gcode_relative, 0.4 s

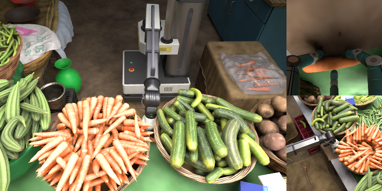R 124 880 20, 2 23 -97, -69 70 15, 55, tips 0 -35 146, 31 18 147, -31 18 147. Camera 217 1471 991, -6 -67 -74, -100 6 3

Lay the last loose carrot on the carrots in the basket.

G91 G1 X0.3 Y0.4 Z0.1 A0.0 B0.0 C0.0 S48.8
M100 (thumb) 0.0 2.7 0.0
M100 (index) -3.4 -2.1 -0.1
M100 (middle) 5.5 -2.1 1.6
